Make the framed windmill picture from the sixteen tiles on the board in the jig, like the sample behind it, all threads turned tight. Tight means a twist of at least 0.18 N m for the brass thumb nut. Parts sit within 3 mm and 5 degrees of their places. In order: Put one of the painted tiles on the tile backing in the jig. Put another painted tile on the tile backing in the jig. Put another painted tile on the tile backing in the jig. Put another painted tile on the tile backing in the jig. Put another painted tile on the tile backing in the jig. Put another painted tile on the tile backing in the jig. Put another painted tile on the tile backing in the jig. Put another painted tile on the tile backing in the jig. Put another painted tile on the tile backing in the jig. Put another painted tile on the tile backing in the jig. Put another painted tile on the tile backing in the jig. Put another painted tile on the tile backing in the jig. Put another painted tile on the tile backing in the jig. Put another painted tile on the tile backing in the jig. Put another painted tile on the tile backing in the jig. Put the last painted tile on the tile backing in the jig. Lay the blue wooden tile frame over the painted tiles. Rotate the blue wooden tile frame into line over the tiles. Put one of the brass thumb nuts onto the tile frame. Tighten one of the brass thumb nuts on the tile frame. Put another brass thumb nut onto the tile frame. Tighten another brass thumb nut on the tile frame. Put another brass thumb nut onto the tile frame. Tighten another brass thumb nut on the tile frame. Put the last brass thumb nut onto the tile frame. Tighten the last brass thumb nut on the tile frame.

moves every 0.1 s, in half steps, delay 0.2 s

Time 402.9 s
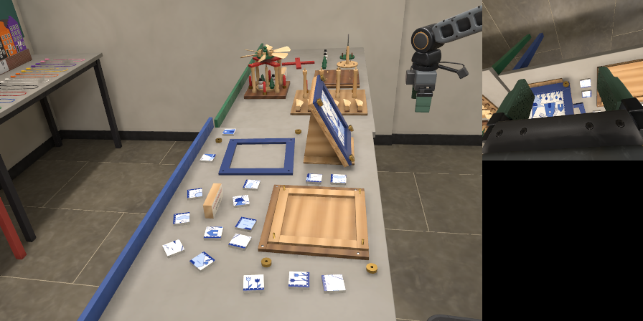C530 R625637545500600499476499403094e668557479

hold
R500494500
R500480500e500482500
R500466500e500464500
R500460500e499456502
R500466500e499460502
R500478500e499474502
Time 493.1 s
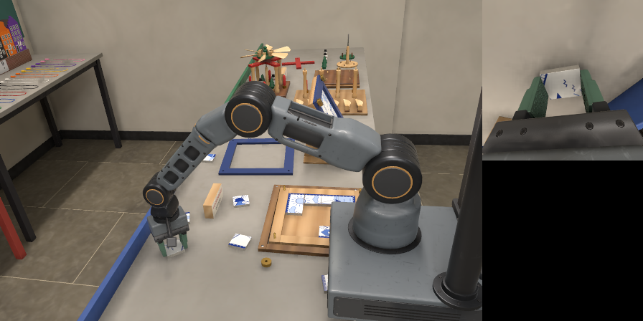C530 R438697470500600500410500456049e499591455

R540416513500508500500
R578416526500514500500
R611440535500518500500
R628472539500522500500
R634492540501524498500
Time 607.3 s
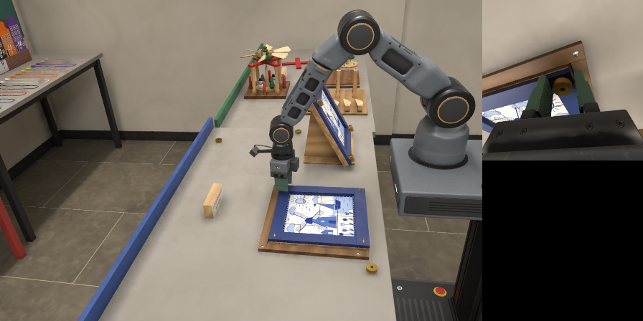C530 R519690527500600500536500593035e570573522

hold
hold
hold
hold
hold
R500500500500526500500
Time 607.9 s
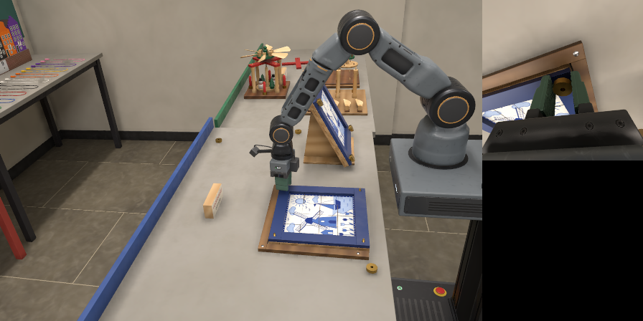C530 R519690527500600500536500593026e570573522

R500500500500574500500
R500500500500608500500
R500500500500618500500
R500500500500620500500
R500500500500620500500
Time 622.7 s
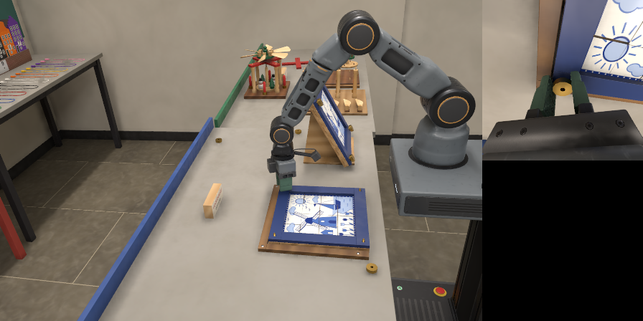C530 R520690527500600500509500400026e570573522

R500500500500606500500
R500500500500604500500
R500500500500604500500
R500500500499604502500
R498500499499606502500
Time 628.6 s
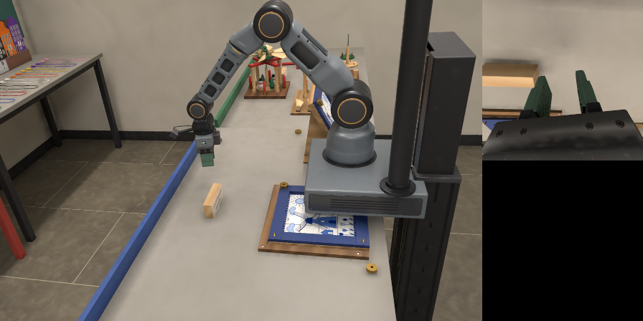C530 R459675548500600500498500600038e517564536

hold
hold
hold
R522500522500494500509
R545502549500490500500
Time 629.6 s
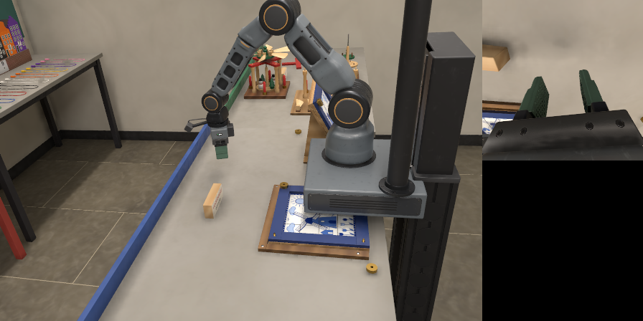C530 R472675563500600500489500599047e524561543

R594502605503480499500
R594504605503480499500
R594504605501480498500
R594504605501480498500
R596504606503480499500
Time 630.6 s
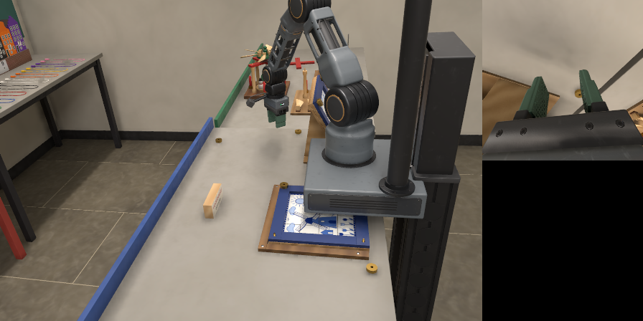C530 R522677618500600500455500589047e546562571

R534526539500488500500
R515516518503492499500
hold
hold
hold
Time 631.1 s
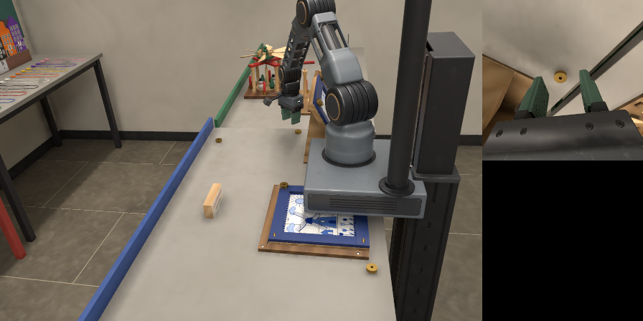C530 R535683633500600500445500583047e551569580

R508514501501500496500
R516530501505500491500
R518540502508500490500
R516538501508500490500
R515534501505500491500
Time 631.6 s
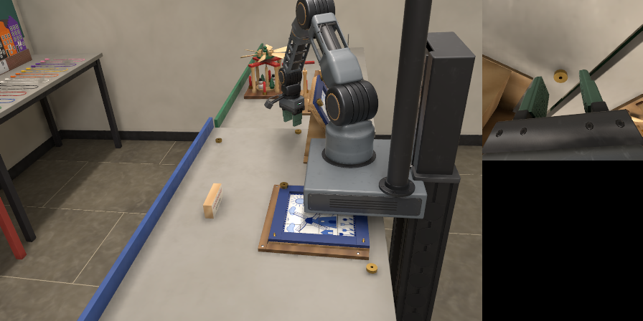C530 R537686633503600502445500583047e551570582

R510532501504500493500
R506526502
R502518501
R502512501
R502508501
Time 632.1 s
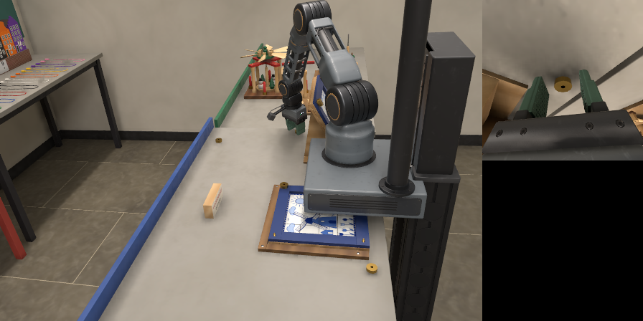C530 R540695633510599506445500583047e549575585

R502504501
R500502500
hold
hold
R500500500500500500493
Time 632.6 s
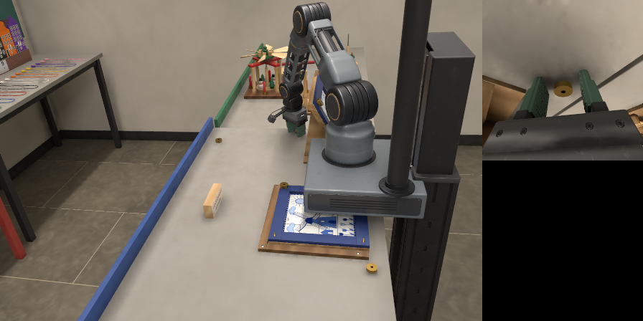C530 R541697633510599507445500583047e549576587

hold
hold
R500500500500500500493
R500498500500500500493
R500498500500500500493
R500500500500500500493
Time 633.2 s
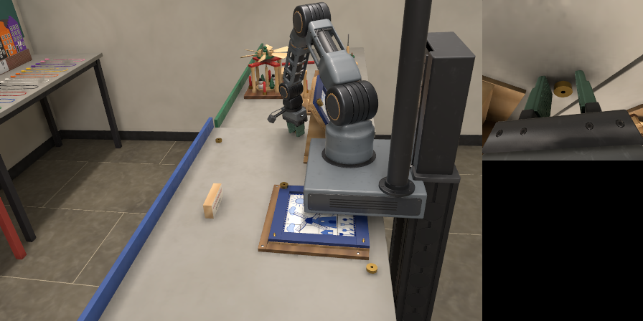C530 R541697633510599507445500583033e549576587

R500500500500500500493
R500500500500500500493
hold
R498500499500500500493
R492498497
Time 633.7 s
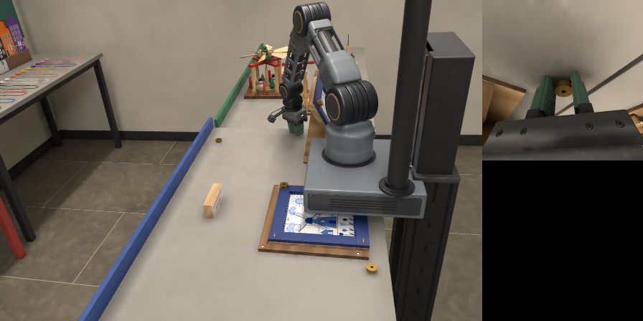C530 R541697633510599507445500583025e549576587

R484496497
R477498494
R472500495
R474502496
R480502497
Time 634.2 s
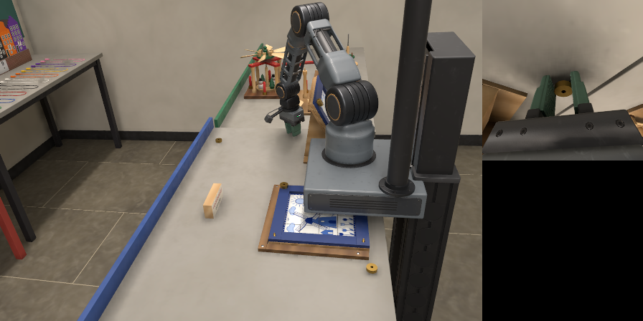C530 R537697632510599506445500583025e548576586

R488502498
R496500499
hold
hold
R500500500500500500521
hold
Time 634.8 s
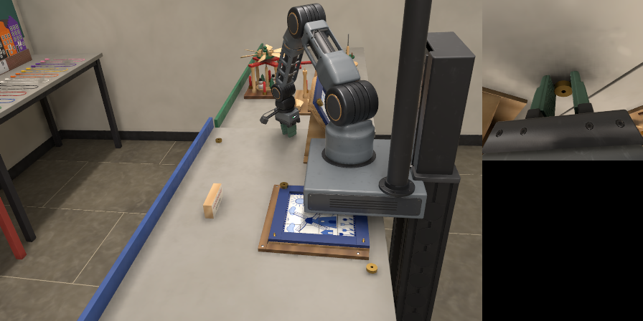C530 R533697632510599506445500583025e545577585

hold
hold
hold
hold
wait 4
R502500501
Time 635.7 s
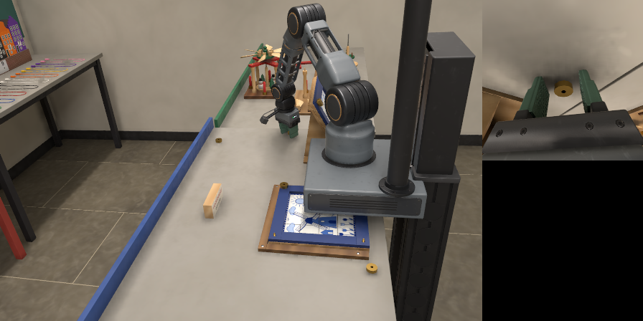C530 R533697632510599507445500583046e545577585

R504500501496500505500
R506502502492500510500
R507502504491500514500
R505502504492500512500
R503500503496500507500
hold
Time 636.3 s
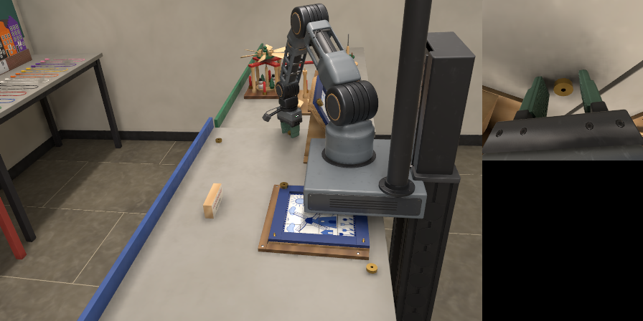C530 R534697633502600501445500583046e548577587

R500500500
hold
R500500500500500500460
R500500500500500500460
R500500500500500500460
hold
R500500500500500500460
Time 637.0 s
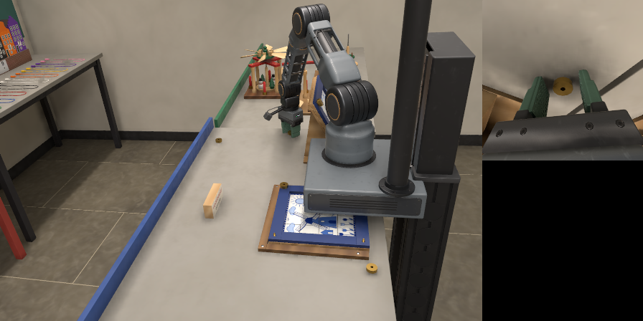C530 R535698633500600500445500583046e549578587

hold
hold
hold
R500494500
R498468499500498500500
R496438492500494500500
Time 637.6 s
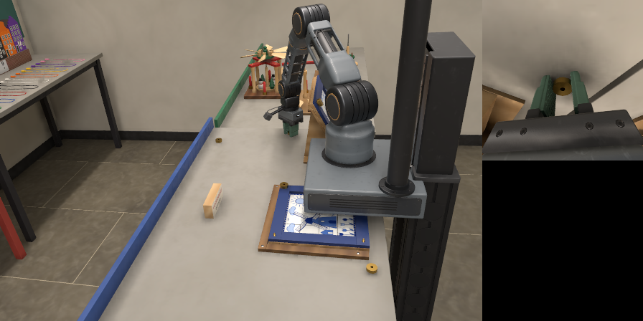C530 R535698633500600500445500583025e549578587

R482414466500486500500
R466410436500476500500
R451434406498470499500
R441464386498466499500
R435486377498464499500
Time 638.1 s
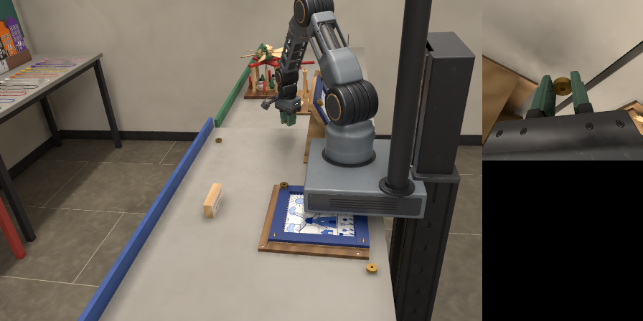C530 R531681626500600501436499577025e549565576

R434494377497462501500
R434498375497460501500
R435498373499458502500
R434498375499458502500
R432498374498460499500
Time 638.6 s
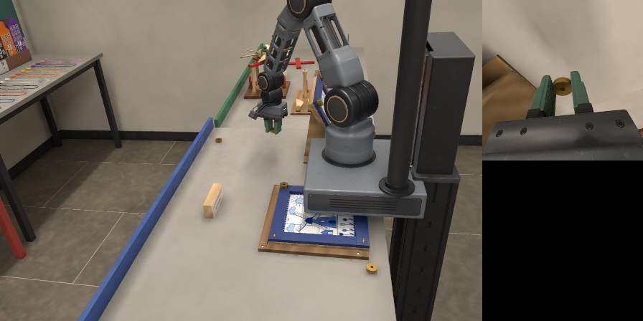C530 R514676594500600500414500551025e543555557

R432498374498460499500
R436498375497462501500
R440498383497464501500
R446498396498466499500
R459498421498470499500
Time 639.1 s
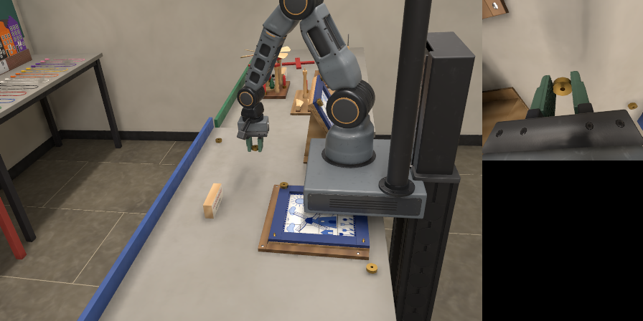C530 R497675561500600501401500517025e536553541

R473500447499474502500
R486500472499484502500
hold
R498500499
hold
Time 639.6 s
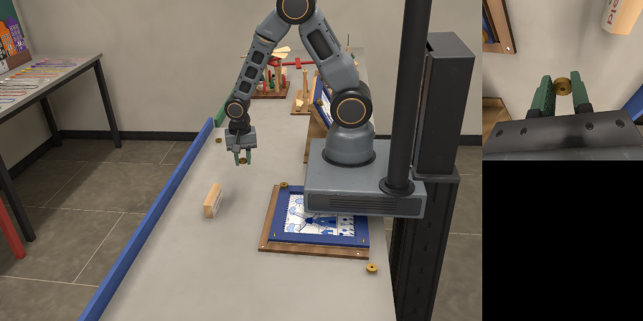C530 R488674542500600500400500492025e533553533

B499500500
B492500501
B478500502
B463500504
B452500506
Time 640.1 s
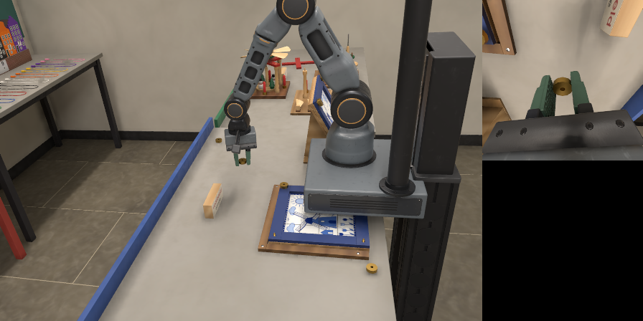C530 R488675542500600500400500492025e534553533

B445499507
B443499508
B445499506
B453500503
B464500502
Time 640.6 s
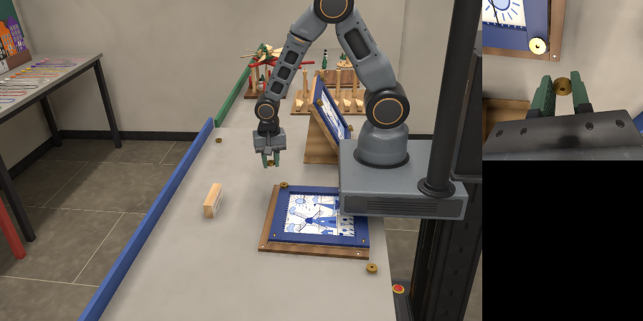C530 R513674535500600500401500490025e558553527

B478500502
B489500499
B486500488
B473501473
B462501463
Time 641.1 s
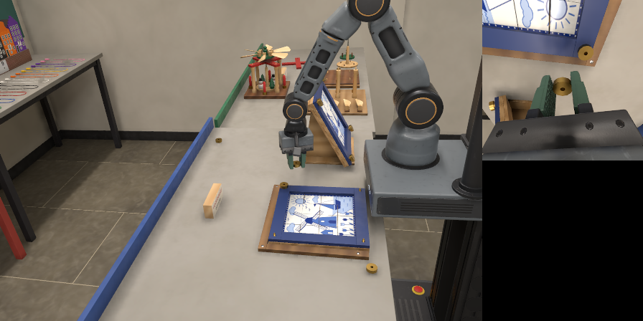C530 R530674531500600500401500489025e575553524

B463501466
R497500501 B474501478
B487500492
B486500507
B473500517
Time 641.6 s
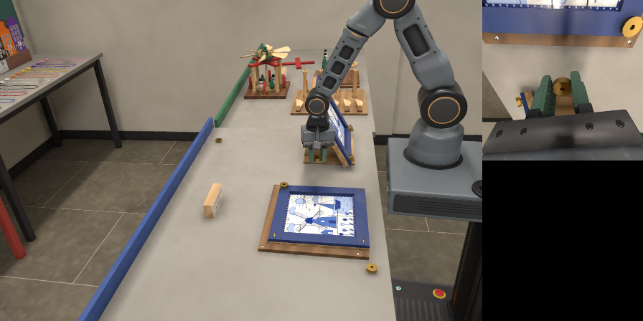C530 R548674538499600500400499499025e592553526

B460499522
B457499523
R499500497 B464499518
R498502499 B480500509
hold
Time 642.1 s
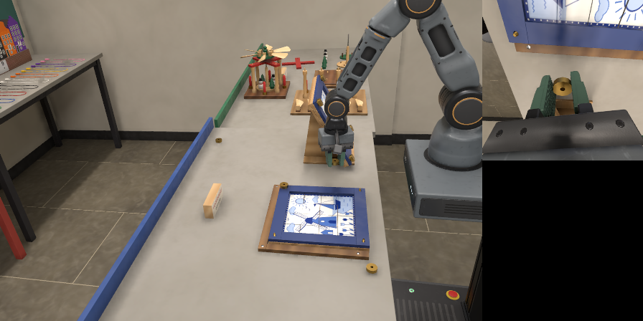C530 R562674529500600500400500494025e606553519

R495502503
hold
hold
hold
hold
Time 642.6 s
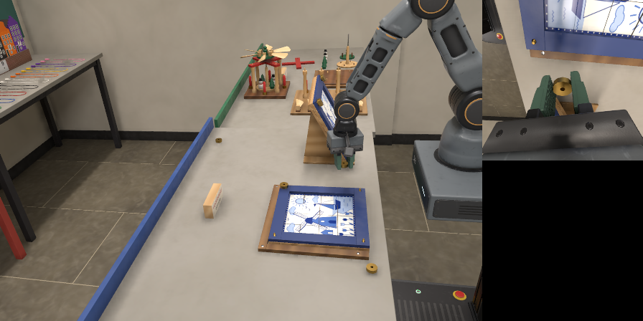C530 R566674526500600500400500492025e611553517

R501500498500476500500
R504502495500452500500
R504504495500440500500
R504504495500434500500
R504504495501428498500
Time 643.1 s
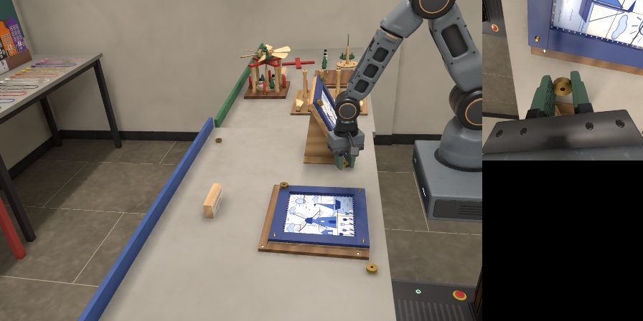C530 R566675526500600500403500475025e611553517

R506504494501424498500
R507504492500420500500
R509506491500414500500
R510506489500410500500
R510508489500408500500
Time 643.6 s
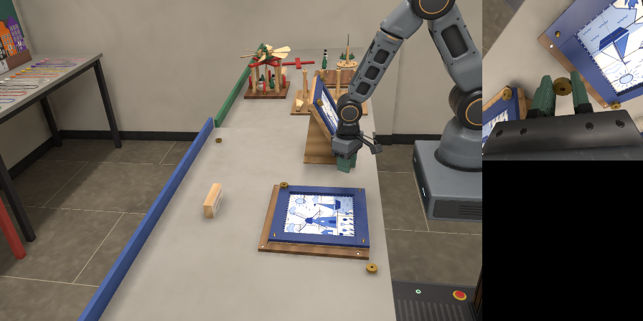C530 R567676524500600500441500420025e610553516

R510508489502406501500
R512508489502404501500
R510506489500402500500
R510506489501402498500
R510506489501402498500
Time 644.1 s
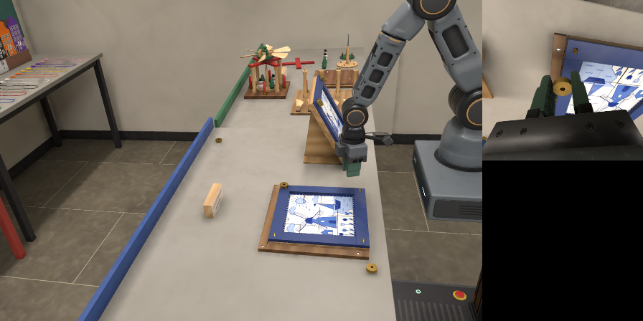C530 R570678521499600500523501403025e610553515

R509506491500402500500
R507506492500400500500
R507506492500402500500
R507506492500406500500
R507504492502408501500
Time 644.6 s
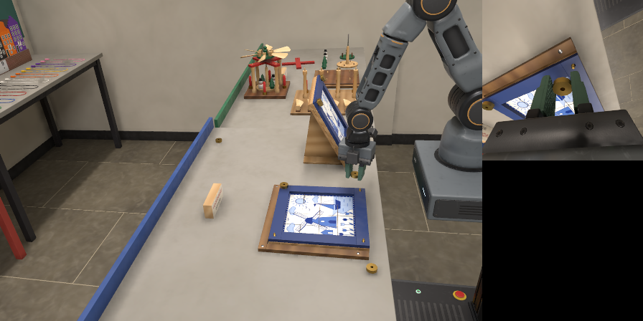C530 R573680518500600500591500459025e609554514

R506504494502408501500
R506504496500412500500
R506504496501416498500
R504502495501420498500
R504502495500426500500
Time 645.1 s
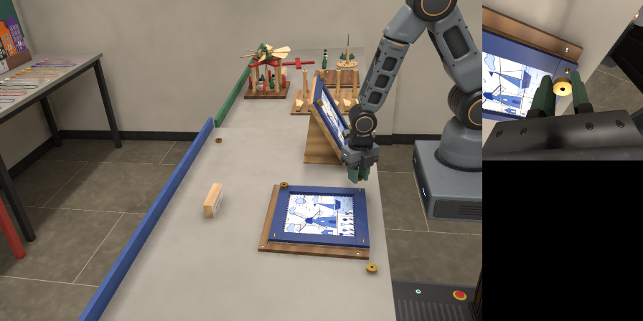C530 R575681516499600500591500542025e609554513

R503502497500430500500
R503502499500436500500
R503502497500446500500
R503500499500468500500
R500500500500488500500
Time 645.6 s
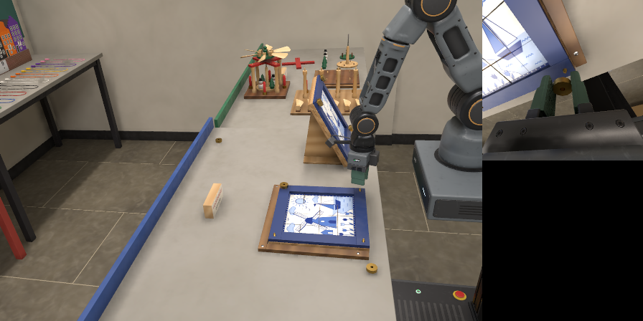C530 R575682515500600500543500590025e609554513

R500500500
hold
R500502500
R501512503
R503524505500502500500
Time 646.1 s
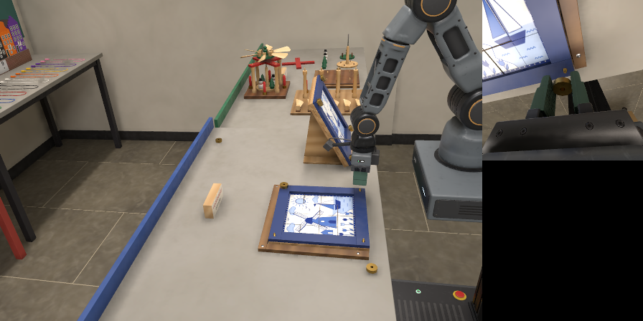C530 R576682515500600500530500595025e609554513

R503526505
R501522503
R499516502500506500500
R499512502500514500500
R500508500500536500500
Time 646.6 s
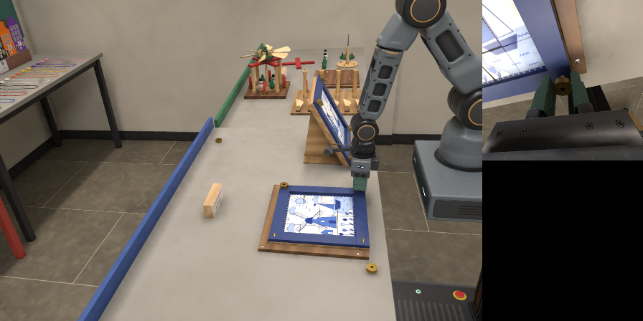C530 R576688516500600500531500595025e603557514

R500506500500552500500
R500504500500536500500
R500502500500514500500
hold
hold
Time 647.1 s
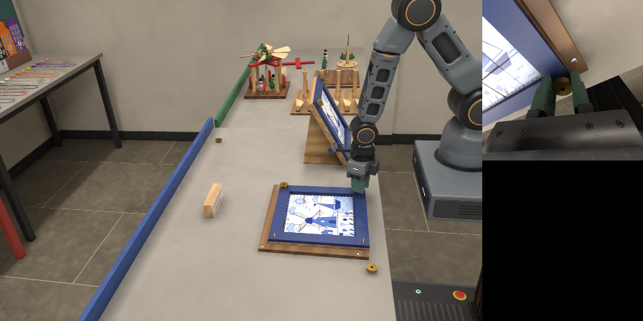C530 R576690516500600500557500582025e601559514

R498498499499546502500
R500498500499594502500
R500498500499612502500
R500498500499614502500
R500498500499616502500
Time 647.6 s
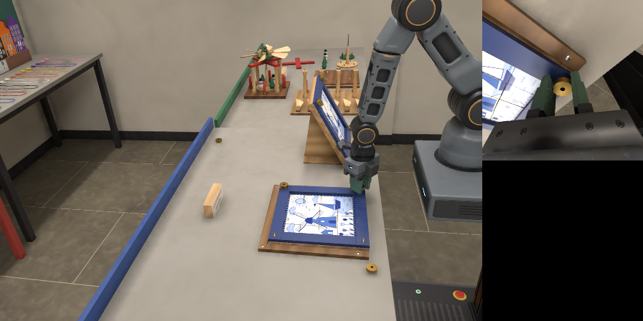C530 R576690516500600500587500549025e601559514

R500498500499616502500
R500498500499616502500
R500498500499614502500
R500498500499614502500
R500498500499614502500
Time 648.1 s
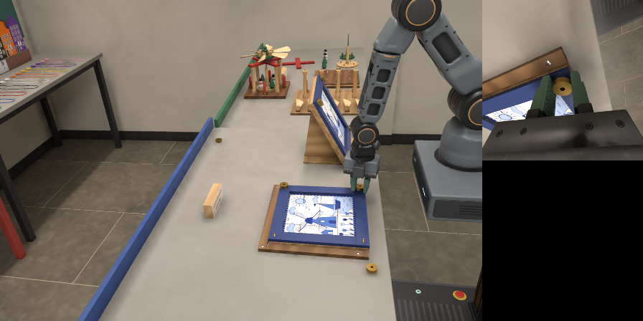C530 R576690516500600500585500448025e601559514

R500498500499614502500
R500498500497616501500
R501498498497616501500
R501498498500614500500
R501498498498614499500
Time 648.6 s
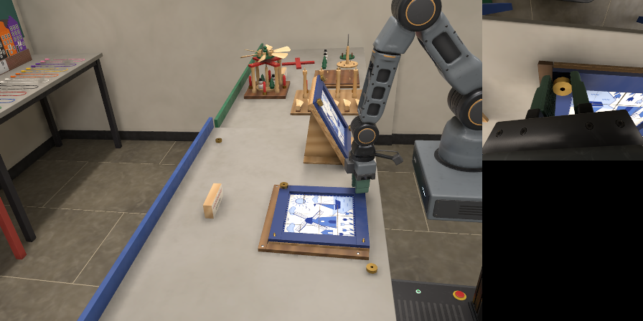C530 R576690516500600500495500400025e601559514

R501498498497614501500
R500498500499616502500
R500498500499616502500
R498498499497614501500
R498500499497614501500
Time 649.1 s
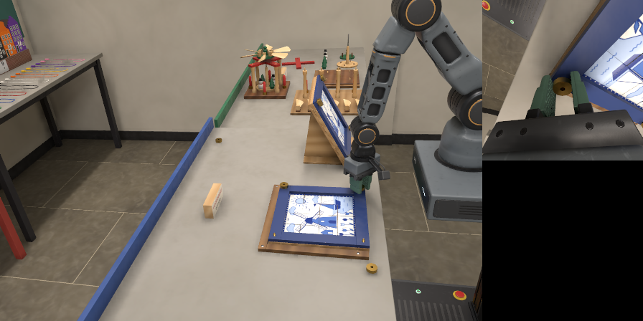C530 R576690516500600501410500456025e601559514

R498498499499616502500
R498498499499616502500
R498498499499614502500
R498498499499614502500
R498500499499614502500
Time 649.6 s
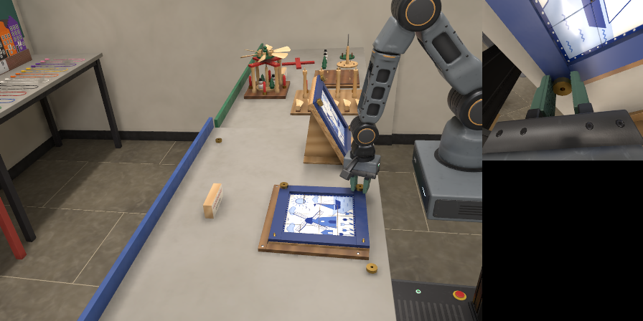C530 R576690516500600500418500557025e601559514

R498500499499608502500
R498498499499568502500
hold
R498498499500504500500
hold
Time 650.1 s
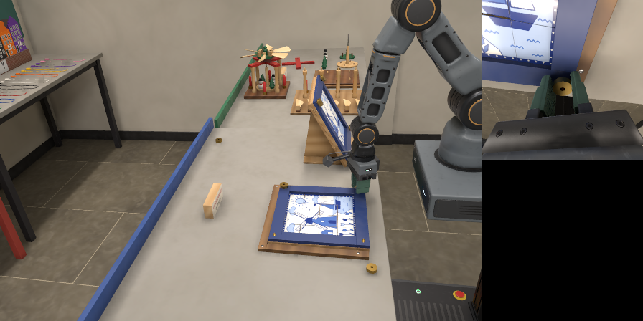C530 R576690516500600500487500599025e601559514

hold
R498500499500498500510
hold
hold
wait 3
R502500501500492500500
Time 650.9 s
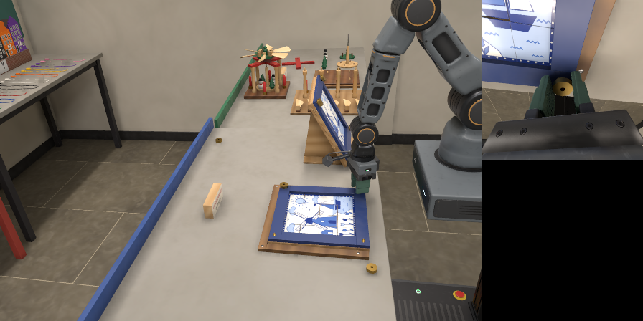C530 R576690516500600500487500599032e601559514

R500500500500450500500
R500498500500406500500
R500500500500384500500
R502500501500382500500
R500500500502382501500
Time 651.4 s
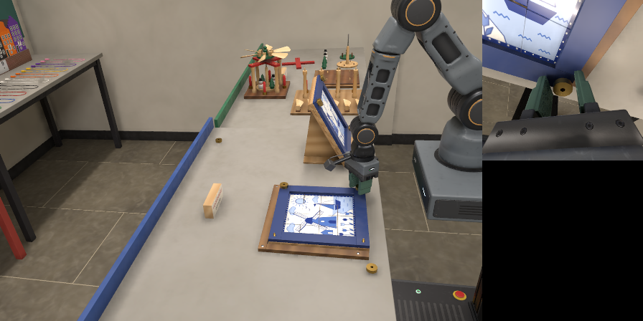C530 R576690516500600500453500588035e601559514

R500500500502380501500
R501500498501380498500
R502500501501380498500
R502500501500380500500
R500500500500380500500
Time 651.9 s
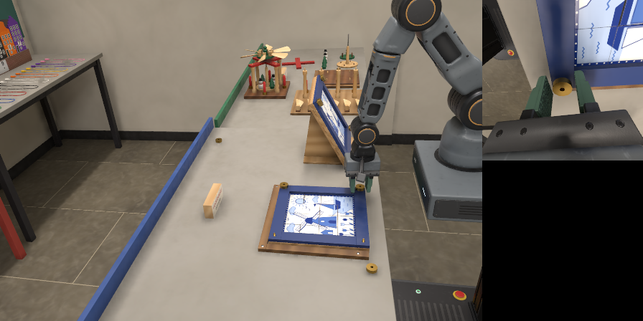C530 R576690516500600500400500497035e601559514

R500500500502382501500
R500500500502380501500
R502498501501380498500
R499498502501380498500
R499500502500380500500
